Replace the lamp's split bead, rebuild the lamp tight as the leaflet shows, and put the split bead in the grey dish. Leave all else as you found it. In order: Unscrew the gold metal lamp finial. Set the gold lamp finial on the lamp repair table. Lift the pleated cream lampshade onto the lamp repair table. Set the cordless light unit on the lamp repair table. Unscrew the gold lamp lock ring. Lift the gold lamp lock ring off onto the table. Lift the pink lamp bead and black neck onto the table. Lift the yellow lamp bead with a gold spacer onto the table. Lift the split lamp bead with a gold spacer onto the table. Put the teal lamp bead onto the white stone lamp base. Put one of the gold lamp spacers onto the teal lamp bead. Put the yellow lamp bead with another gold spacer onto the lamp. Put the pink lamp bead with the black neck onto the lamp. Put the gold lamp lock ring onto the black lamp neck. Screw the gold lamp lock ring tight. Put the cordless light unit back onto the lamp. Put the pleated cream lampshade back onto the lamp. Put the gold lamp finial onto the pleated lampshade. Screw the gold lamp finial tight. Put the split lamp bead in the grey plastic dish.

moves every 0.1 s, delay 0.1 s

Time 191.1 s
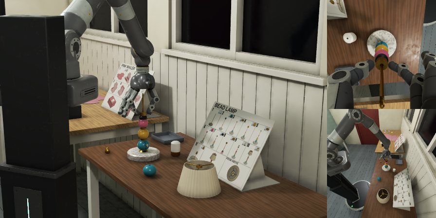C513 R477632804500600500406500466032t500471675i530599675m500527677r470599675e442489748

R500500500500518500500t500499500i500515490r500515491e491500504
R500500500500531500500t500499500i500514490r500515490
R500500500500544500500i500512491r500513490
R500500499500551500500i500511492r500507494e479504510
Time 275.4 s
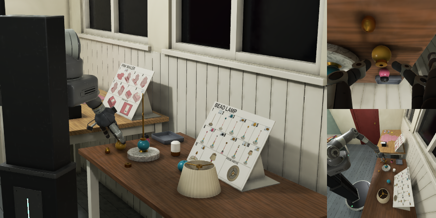C513 R447674833549585521460500592054t500461676i530612667m500538678r470614666e374542765

Ri500508493r500509493
R501503499502500501500r500508494
R501508499506500502500m500501500
R501511499507501503500i500501499
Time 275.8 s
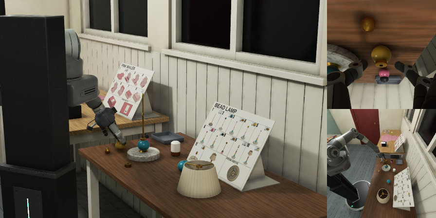C513 R447675833548585523460497592064t500455676i530624658m500542678r470625657e375542765

R501512498507501503500
R501512499505500502500r500501499
R500510499502500501500t500501500m500499500
R500506500t500509500m500491500
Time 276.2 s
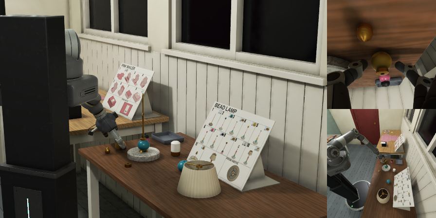C513 R448680832545584530462488592064t500455676i530624657m500543678r470623658e377544766

R500503500500499500500t500512500m500488500
Rt500512500m500488500
Rt500507500m500494500
R500499500t500502500i500499501m500495499r500501499
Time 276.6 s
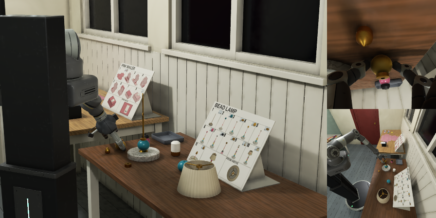C513 R447681832545584530461488591047t500463676i530624657m500534678r470623658e377544766

Rt500505499i500495505m500489497r500497502
Rt500508497i500493506m500484495r500493506
Ri500492506m500485496r500491507
Rt500511497i500492506m500484496r500493505
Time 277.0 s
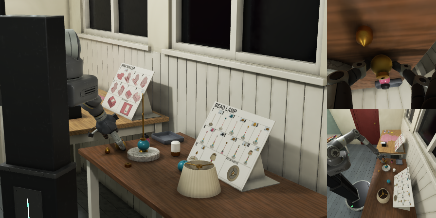C513 R447681832545584530461488591045t500464676i530619662m500533678r470616664e377544766

R500495500i500492506r500494504
R500488500i500492505r500493504
R501477498500498500500i500492505r500493505
R503466496500496500500i500492505r500492505
